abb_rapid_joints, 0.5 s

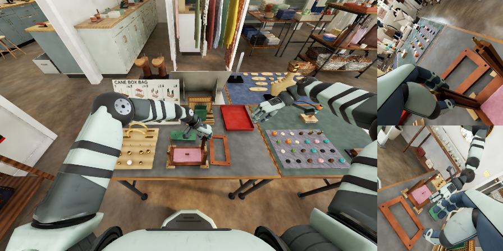R joints 127 43 19 66 -8 -83 -107, 515 -324 248, -3 17 -99, -14 98 17, 30, tips 13 18 104, 20 61 105, 5 61 106, -8 33 55. L joints 110 -2 36 76 -4 -28 -76, 510 -86 108, 1 -1 -100, 1 100 -1, 15, tips 13 -25 104, 20 -53 105, 5 -52 105, -8 -36 47. Torso joints 742. Base. Head 0 50. Camera 133 -3 679, 63 0 -77, 0 -100 0
T_ROB_R: MoveAbsJ [127.3,43.4,18.8,65.5,-7.7,-83.5,-106.8], vmax, fine, tool0;
T_ROB_R: g_MoveTo 29.8;
T_ROB_R: Set_thumb [12.9,18.4,104.3];
T_ROB_R: Set_index [20.2,60.9,105.1];
T_ROB_R: Set_middle [4.9,60.6,105.5];
T_ROB_R: Set_ring [-8.3,33.4,55.0];
T_ROB_L: MoveAbsJ [110.3,-2.3,35.8,76.1,-4.3,-28.0,-75.7], vmax, fine, tool0;
T_ROB_L: g_MoveTo 14.5;
T_ROB_L: Set_thumb [13.3,-25.4,104.0];
T_ROB_L: Set_index [19.9,-52.6,105.2];
T_ROB_L: Set_middle [5.4,-52.4,105.0];
T_ROB_L: Set_ring [-8.4,-35.9,47.0];
Set_torso [742.4];
Set_base [0.0,0.0,0.0];
Set_head [-0.1,50.4];

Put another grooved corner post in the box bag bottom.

T_ROB_R: g_MoveTo 29.5;
T_ROB_R: Set_thumb [13.1,18.7,104.2];
T_ROB_R: Set_middle [4.9,60.7,105.5];
T_ROB_R: Set_ring [-8.4,33.8,54.6];
T_ROB_L: g_MoveTo 29.1;
T_ROB_L: Set_thumb [13.3,-18.2,104.0];
T_ROB_L: Set_index [19.8,-59.8,105.2];
T_ROB_L: Set_middle [5.4,-59.7,105.1];
T_ROB_L: Set_ring [-8.4,-34.9,51.0];
Set_base [0.0,0.1,0.0];
Set_head [0.1,50.4];
